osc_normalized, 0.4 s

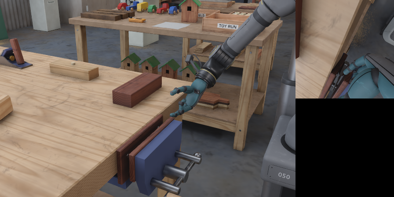R 164 -367 907, 93 -37 -2, -2 0 -100, 39, tips 13 4 105, 13 74 105, 6 36 62. Camera 918 -23 1288, -80 -45 -40, -50 87 0

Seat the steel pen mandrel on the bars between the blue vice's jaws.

[0.007, 0.022, 0.233, 0.000, 0.000, 0.000, 0.03, 0.000, 0.000, 0.000, 0.000, 0.000, 0.000, 0.000, 0.000, 0.000]
